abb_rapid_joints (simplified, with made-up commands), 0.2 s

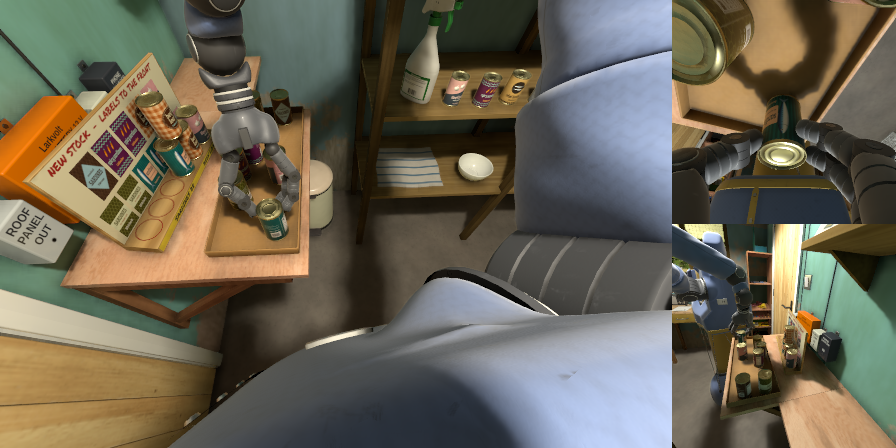R joints 128 25 -122 128 -50 44 -70, 461 -43 86, -44 5 -90, -11 -99 0, 39, tips 0 -34 176, 15 22 177, -15 33 178. Torso joints 548. Base. Camera 119 -34 500, 49 -23 -84, -42 -91 0
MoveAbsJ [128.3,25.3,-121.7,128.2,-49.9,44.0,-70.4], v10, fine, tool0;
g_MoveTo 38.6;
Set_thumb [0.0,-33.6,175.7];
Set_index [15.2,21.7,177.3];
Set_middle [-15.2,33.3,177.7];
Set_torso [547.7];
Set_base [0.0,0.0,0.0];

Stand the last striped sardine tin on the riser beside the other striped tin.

MoveAbsJ [129.3,25.9,-120.8,128.1,-50.3,45.5,-69.8], v80, fine, tool0;
g_MoveTo 23.7;
Set_thumb [0.0,-15.8,170.7];
Set_index [15.2,9.6,173.7];
Set_middle [-15.2,17.5,173.6];
Set_base [0.0,0.1,0.0];
